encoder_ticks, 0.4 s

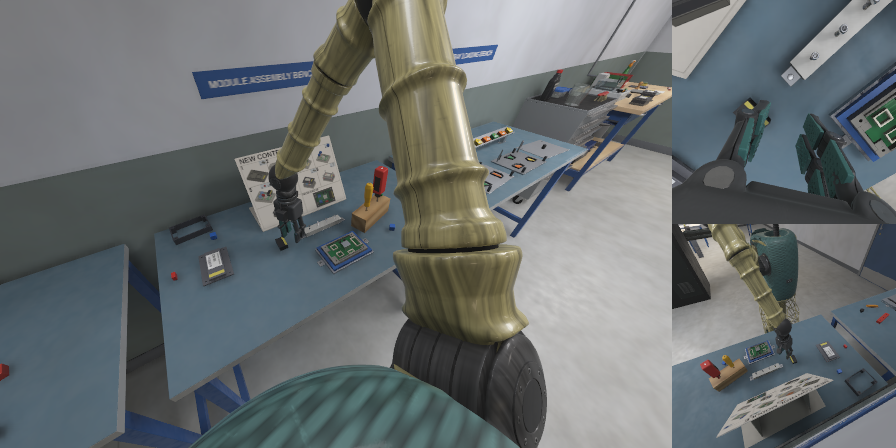R joints 141 25 2 114 -41 -32 91, 659 -354 927, 0 0 -100, -94 -35 0, 46. Torso joints 659. Base. Head -43 42. Camera 112 -58 1514, 54 -51 -67, -68 -73 0
3655,2327,2071,3347,1585,1688,3089,46,659,0,0,2048,1558,2527

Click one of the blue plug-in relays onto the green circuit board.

3576,2312,2189,3241,1563,1618,2972,46,658,0,0,2048,1560,2526
